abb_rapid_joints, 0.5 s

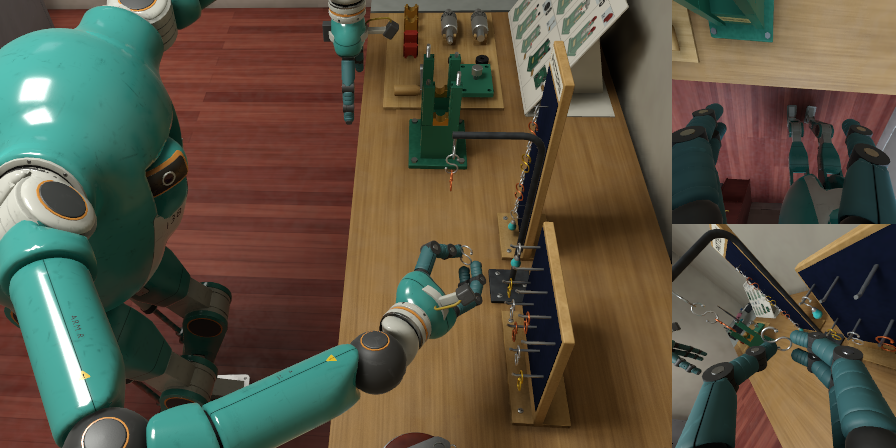R joints 68 80 -53 98 -20 25 -130, 609 -177 208, 49 84 -25, 57 -52 -63, 14, tips 0 -16 145, 12 15 147, -12 16 147. L joints 103 74 -57 117 -76 100 -21, 434 200 229, 0 0 -100, 0 -100 0, 126, tips 0 75 145, 12 -74 147, -12 -74 147. Torso joints 412. Base. Camera 514 -759 940, -9 66 -74, 100 7 -6
T_ROB_R: MoveAbsJ [68.5,79.9,-52.7,98.4,-19.8,24.6,-130.0], vmax, fine, tool0;
T_ROB_R: g_MoveTo 14.3;
T_ROB_R: Set_thumb [0.0,-16.2,145.3];
T_ROB_R: Set_index [11.5,14.9,146.8];
T_ROB_R: Set_middle [-11.5,15.5,146.6];
T_ROB_L: MoveAbsJ [103.1,74.0,-57.4,117.1,-76.3,99.8,-21.1], vmax, fine, tool0;
T_ROB_L: g_MoveTo 126.1;
T_ROB_L: Set_thumb [0.0,75.1,145.4];
T_ROB_L: Set_index [11.5,-74.1,146.5];
T_ROB_L: Set_middle [-11.5,-74.1,146.5];
Set_torso [412.3];
Set_base [0.0,0.0,0.0];

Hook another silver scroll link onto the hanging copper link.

T_ROB_R: MoveAbsJ [77.3,68.2,-54.0,81.1,-23.0,51.8,-133.0], vmax, fine, tool0;
T_ROB_R: g_MoveTo 12.6;
T_ROB_R: Set_thumb [0.0,-15.3,144.9];
T_ROB_R: Set_index [11.5,13.7,147.0];
T_ROB_R: Set_middle [-11.5,14.9,146.6];
T_ROB_L: MoveAbsJ [103.1,74.1,-57.4,117.1,-76.3,99.8,-21.1], vmax, fine, tool0;
Set_base [0.2,-0.1,0.0];
